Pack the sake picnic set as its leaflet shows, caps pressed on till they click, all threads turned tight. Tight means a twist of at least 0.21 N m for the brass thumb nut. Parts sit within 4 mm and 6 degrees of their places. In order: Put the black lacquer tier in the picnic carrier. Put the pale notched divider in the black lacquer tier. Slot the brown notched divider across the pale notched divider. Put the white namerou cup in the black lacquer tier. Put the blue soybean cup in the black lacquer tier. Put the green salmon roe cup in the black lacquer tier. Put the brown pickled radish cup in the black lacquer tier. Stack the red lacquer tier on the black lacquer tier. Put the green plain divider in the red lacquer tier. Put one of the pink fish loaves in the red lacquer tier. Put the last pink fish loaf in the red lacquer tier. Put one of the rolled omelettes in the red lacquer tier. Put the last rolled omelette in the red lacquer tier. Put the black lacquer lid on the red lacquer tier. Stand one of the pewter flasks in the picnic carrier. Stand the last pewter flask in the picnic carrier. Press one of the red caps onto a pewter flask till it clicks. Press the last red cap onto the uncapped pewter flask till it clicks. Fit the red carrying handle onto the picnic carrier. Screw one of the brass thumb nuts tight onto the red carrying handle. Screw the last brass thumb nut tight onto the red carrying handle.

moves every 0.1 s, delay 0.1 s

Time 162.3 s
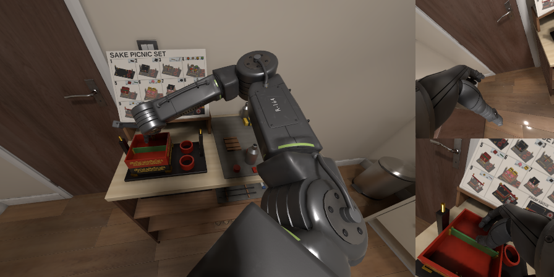C542 R439592351467594501487494599017t512524605i520554605m505554605r492534555l482533550e529533343 L372544243500600500568500426080t513510603i518411604m503410605r489410602l476412586e406519154 E458543

B477468526
B471458534
B466452539
B463448541
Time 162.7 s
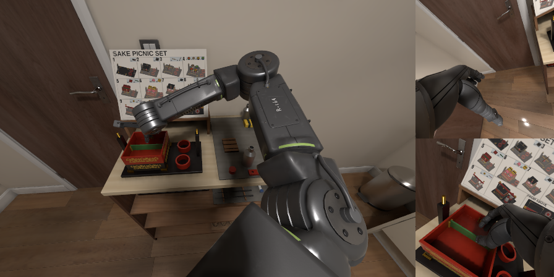C542 R440592351467594502487494599017t512524605i520554605m505554605r492534555l482533550e530533344 L372544243500600500568500426080t513510603i518411604m503410605r489410602l476412586e407518155 E458543

B463448542
B466451540
B469456536
B474463529
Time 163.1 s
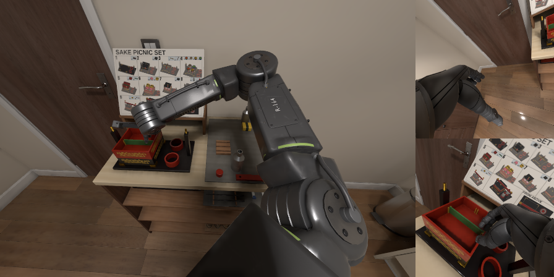C542 R438592351467594502487494599017t512524605i520554605m505554605r492534555l482533550e527533344 L371543243500600500568500426080t513510603i518411604m503410605r489410602l476412586e405519155 E458543

B481473522
B489485513
hold
hold
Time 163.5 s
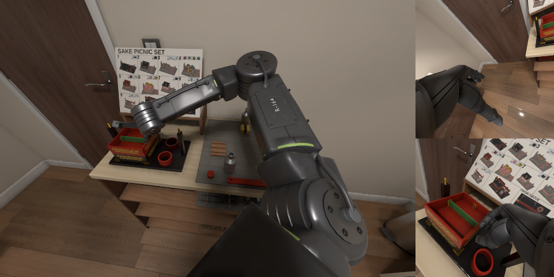C542 R438592352467594501487494599017t512524605i520554605m505554605r492534555l482533550e526533343 L371543243500600500568500426080t513510603i518411604m503410605r489410602l476412586e404518154 E458543

hold
hold
hold
hold
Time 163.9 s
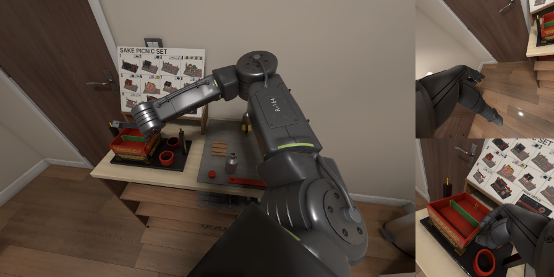C542 R439592351467594501487494599017t512524605i520554605m505554605r492534555l482533550e529533343 L371544243500600500568500426080t513510603i518411604m503410605r489410602l476412586e406518155 E458543

hold
hold
hold
hold
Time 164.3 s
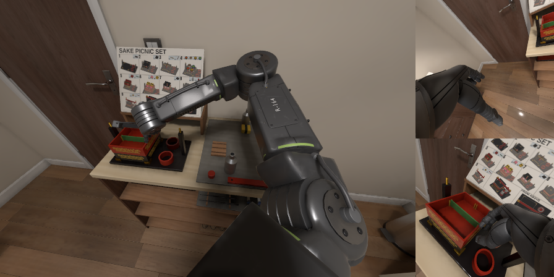C542 R439592351467594501487494599017t512524605i520554605m505554605r492534555l482533550e528533343 L371544243500600500568500426080t513510603i518411604m503410605r489410602l476412586e406518155 E458543

hold
R514489500500497500500t500496500i500505500m500505500
R528479501501493499500t500490500i500510500m500510500
R546472501501488498500t500485500i500515500m500515500
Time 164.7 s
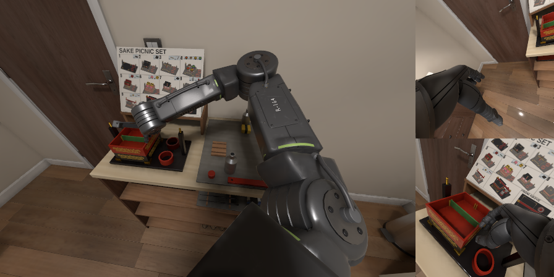C542 R441591351467594501485494599021t512523605i520556605m505556605r492534555l482533550e533532343 L371544243500600500568500426080t513510603i518411604m503410605r489410602l476412586e406519154 E458543

R559472502502484497500t500482500i500517500m500517500
R567475502502482496500t500482500i500518500m500517500
R569479503502481496500i500512500m500512500e585522480
R570485502502481496500
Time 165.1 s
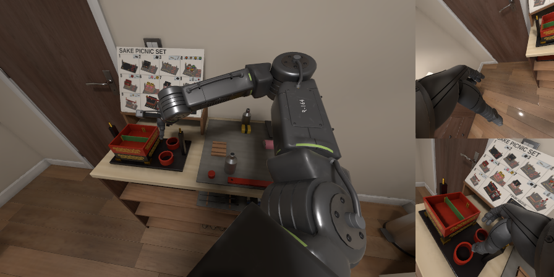C542 R457583352470595498470492595057t512505605i520574606m505574605r492534555l482533550e552534342 L371544243500600500568500426080t513510603i518411604m503410605r489410602l476412586e406519154 E458543

R570490501501482497500
R571496501501482497500
R572501501501482497500
R572507501502481496500
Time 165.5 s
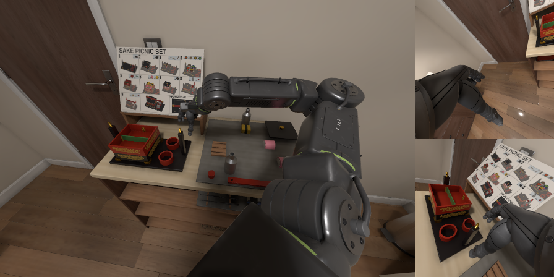C542 R483578353474596494449492585070t512498605i520580606m505581605r492534555l482533550e584553328 L371544243500600500568500426080t513510603i518411604m503410605r489410602l476412586e405518155 E458543

R571512500502481496500
R570516500502481496500e535548447
R569519499502481496500e531533445
R569522498502482496500e527518445
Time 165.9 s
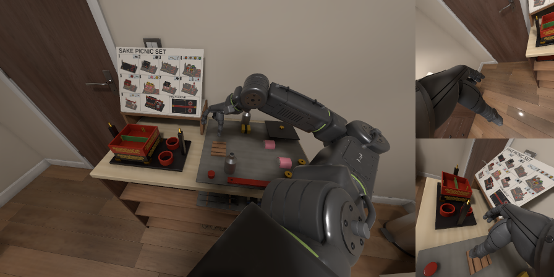C542 R504582354479597492433492574070t512498605i520580606m505581605r492534555l482533550e595568315 L371543243500600500568500426080t513510603i518411604m503410605r489410602l476412586e405518155 E458543

R569524497502482496500e525503446
R568525496502483496500e522494449
R568525495502483496500e519485453
R568525495502483496500e516481457
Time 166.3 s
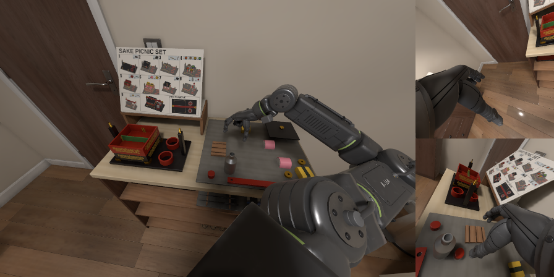C542 R526590353484598490419493558070t512498605i520580606m505581605r492534555l482533550e604572296 L371544243500600500568500426080t513510603i518411604m503410605r489410602l476412586e405518155 E458543

R568524494502483496500e512474465
R568523493502482496500e509472472
R569522492502482496500e507468477
R569521492502482496500e505467484
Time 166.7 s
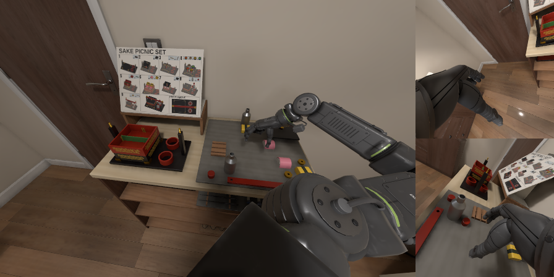C542 R549598351490599490409495540070t512498605i520580606m505581605r492534555l482533550e609565283 L371544243500600500568500426080t513510603i518411604m503410605r489410602l476412586e405518155 E458543

R568520492502482496500e502467491
R563519492502484496500e500469499
R554519492501486496500e499473503
R538521494e498478507
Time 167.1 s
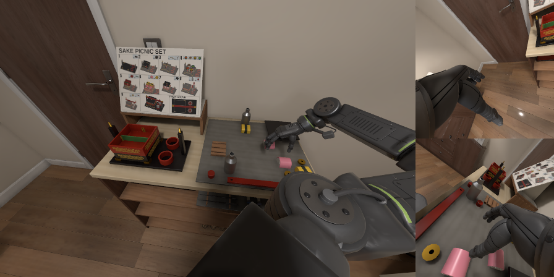C542 R572605349495600491402497521070t512498605i520580606m505581605r492534555l482533550e610555279 L371543243500600500568500426080t513510603i518411604m503410605r489410602l476412586e405518155 E458543

R522522497e498484508
R510517498
R504509499500499499500
hold
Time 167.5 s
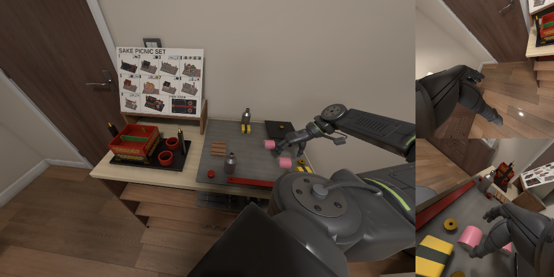C542 R582612348498600491401499513070t512498605i520580606m505581605r492534555l482533550e609549281 L371543243500600500568500426080t513510603i518411604m503410605r489410602l476412586e405518155 E458543

hold
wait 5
R499500499
hold
hold
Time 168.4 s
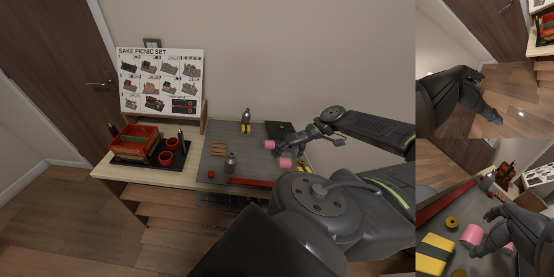C542 R582613348499600491401500513070t512498605i520580606m505581605r492534555l482533550e609549281 L371544243500600500568500426080t513510603i518411604m503410605r489410602l476412586e405518155 E458543

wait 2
Rt500499500i499502500m500495499
Rt501496500i497504500m499477493
Rt501494499i495507499m499461475
Rt500493498i494506498m500464462
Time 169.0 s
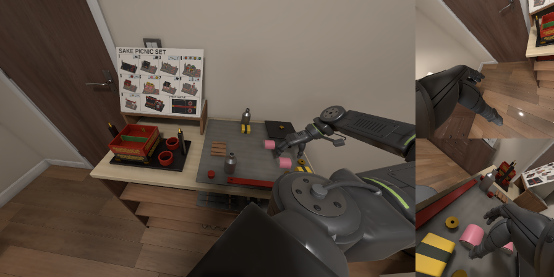C542 R582613348499600491401500513064t513494605i517585605m504557597r492534555l482533550e609549281 L371544243500600500568500426080t513510603i518411604m503410605r489410602l476412586e405518155 E458543

hold
Rt500497499
Rm500498494
Rm500499496
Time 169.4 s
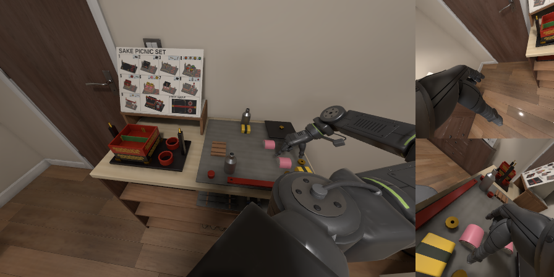C542 R582613348499600491401500513059t512490603i513585605m505537566r492534555l482533550e609549281 L371544243500600500568500426080t513510603i518411604m503410605r489410602l476412586e405518155 E458543

Rm500500497
hold
hold
hold
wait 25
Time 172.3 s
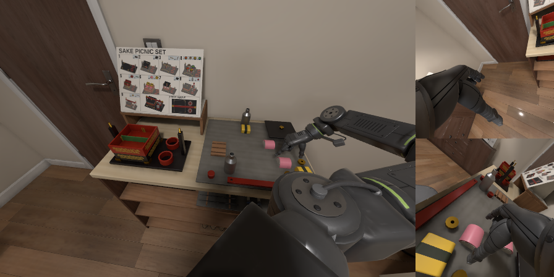C542 R582613348499600491401500513060t513490603i513587604m505537563r492534555l482533550e609549281 L371544243500600500568500426080t513510603i518411604m503410605r489410602l476412586e405518155 E458543

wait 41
R500500500t500508502i500497501
R500502500t500513501i500492501
R500503500t500515501i500488501
R500503500t500507500i500490500
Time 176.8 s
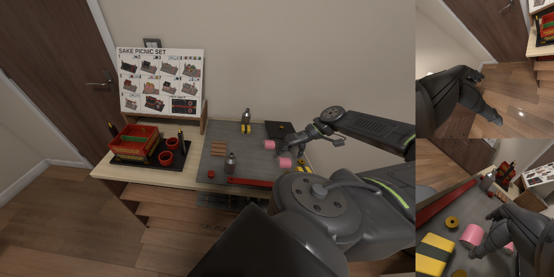C542 R582613348499600491401500513047t513499605i513581606m505537563r492534555l482533550e609549281 L371544243500600500568500426080t513510603i518411604m503410605r489410602l476412586e405518155 E458543

R500503500500499500500t500504500
R499503499t500506500i500503500m500500499
R499503499t500511500i500497501m500500497r500500498l500500498
R499503499t500501500i500499500m500500499r499500500l500500501
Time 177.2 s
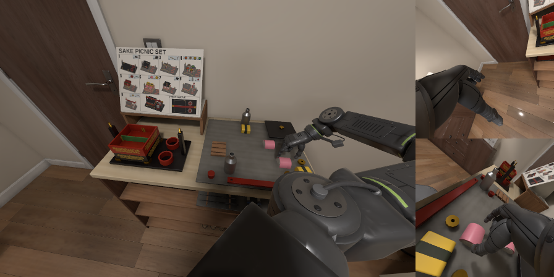C542 R582615348499600491401500512037t513507605i513576606m505537562r492534555l482533550e609549282 L371544243500600500568500426080t513510603i518411604m503410605r489410602l476412586e405518155 E458543

R500503500501499500500t500502500i500493499r500500499l500500499
R500504500t500504500i500492499m500500497r500500498l500500498
R500504500t500496500i500501499m500500501r500500501l500500501
R500505500l500500501
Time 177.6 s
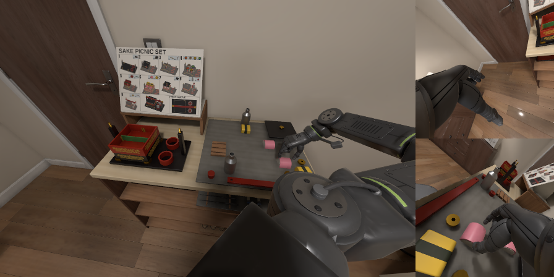C542 R582616348499600492401500511028t513512605i513568606m505537560r492534554l482533548e609550282 L371544243500600500568500426080t513510603i518411604m503410605r489410602l476412586e405518155 E458543

R500509500m500500503r500500502
R500512499
R500511499
hold
